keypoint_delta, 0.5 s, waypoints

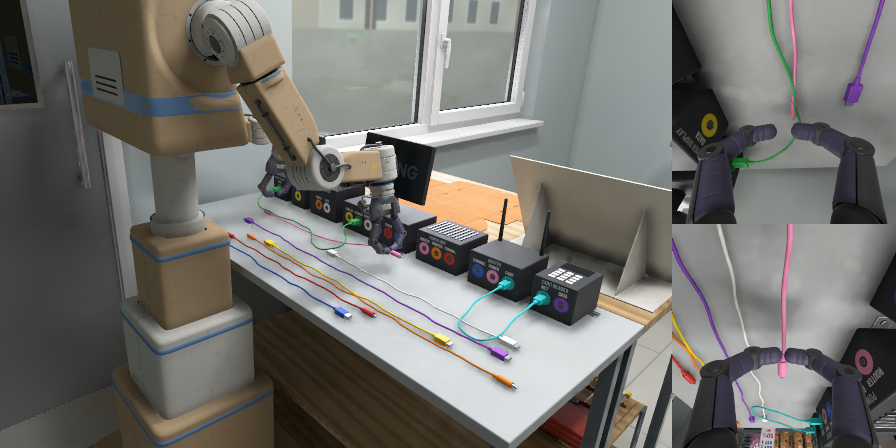R 148 529 1174, 17 97 -19, 77 -1 64, 1, tips 0 -10 130, 0 8 130. L -182 511 1559, -17 97 20, -76 0 -65, 14, tips 0 16 130, 0 -15 130. Base. Camera 1373, 1 36 93, 100 -2 0

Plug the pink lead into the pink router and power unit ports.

R506495493505500503497500497t500502499i500496498 L505499498502499504495499498t500500500i500500500 B500500500
